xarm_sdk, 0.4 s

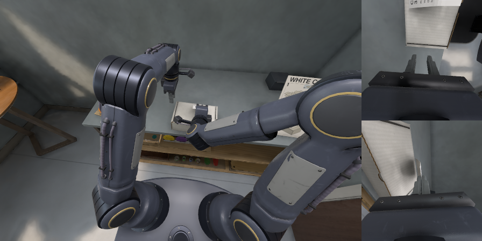R 464 -36 152, 91 -5 -42, 42 -2 91, 0. L 521 110 150, -4 0 -100, -100 5 4, 28. Base. Head 7 54. Camera 45 9 635, 58 7 -81, 12 -99 0
right.set_servo_cartesian([463.8, -36.3, 151.6, 114.9, -0.1, 86.9])
right.set_gripper_position(1)
left.set_servo_cartesian([521.3, 110.1, 150.4, 177.9, 0.2, -92.7])
left.set_gripper_position(216)
base.move(0.0, 0.0, 0.0)
head.move(6.9, 54.4)

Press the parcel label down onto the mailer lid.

right.set_servo_cartesian([459.1, -33.4, 132.7, 114.9, -0.1, 86.4])
right.set_gripper_position(0)
left.set_servo_cartesian([520.6, 83.6, 146.6, 177.9, 0.2, -92.7])
base.move(0.0, -0.1, 0.0)
head.move(7.0, 54.4)
